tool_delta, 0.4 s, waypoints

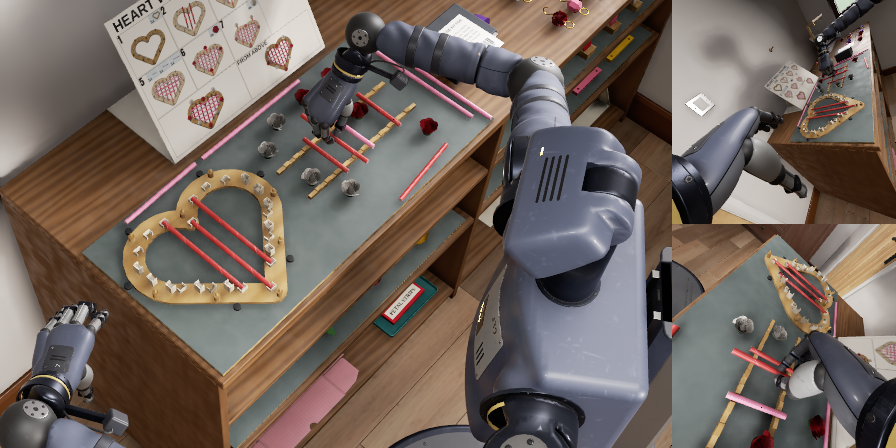R 80 1565 1248, 9 99 8, -70 12 -70, 0, tips 15 37 124, 16 55 125, 7 44 67, -10 41 59, -21 40 54. L -270 1373 685, 8 91 40, -8 40 -91, 96, tips 15 12 123, 21 -106 124, 4 -106 125, -13 -107 122, -28 -104 102. Camera 1621, 5 83 56, 100 -5 0

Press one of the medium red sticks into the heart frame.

R494599484494500501500t503523490i505478489m500500497r500501497l500500498 L499501500
